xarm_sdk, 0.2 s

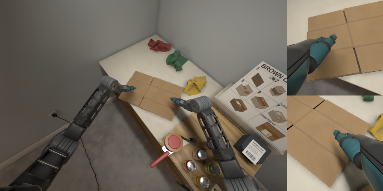R 513 -135 894, -36 34 -87, 92 2 -38, 29, tips 56 104 74, 27 143 97, 5 153 102, -18 145 98. L 554 172 888, -36 -29 -89, -93 4 36, 29, tips 55 -104 74, 27 -144 96, 4 -153 102, -17 -145 97. Base. Head 10 62. Camera 223 11 1598, 46 8 -88, 17 -98 0
right.set_servo_cartesian([512.9, -134.7, 893.6, -156.3, -18.9, 83.1])
right.set_gripper_position(259)
right.move_thumb(55.6, 103.9, 74.4)
right.move_index(26.8, 143.3, 97.2)
right.move_middle(4.7, 152.9, 102.0)
right.move_ring(-17.6, 144.9, 97.6)
left.set_servo_cartesian([554.3, 171.9, 888.1, 157.9, -16.8, -86.0])
left.set_gripper_position(260)
left.move_thumb(55.4, -104.1, 74.1)
left.move_index(26.6, -143.6, 96.3)
left.move_middle(4.0, -153.2, 102.4)
left.move_ring(-17.2, -144.5, 97.4)
base.move(0.0, 0.0, 0.0)
head.move(10.0, 62.0)

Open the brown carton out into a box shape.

right.set_servo_cartesian([525.4, -139.8, 905.0, -150.8, -28.9, 68.2])
right.move_thumb(55.2, 104.0, 74.4)
right.move_index(26.8, 143.6, 97.0)
right.move_middle(4.7, 152.6, 102.3)
left.set_servo_cartesian([579.5, 183.4, 896.3, 154.9, -26.4, -76.1])
left.set_gripper_position(259)
left.move_thumb(55.4, -104.0, 75.0)
left.move_index(26.4, -144.4, 95.9)
left.move_middle(4.1, -153.3, 102.2)
base.move(-0.1, -0.1, 0.0)
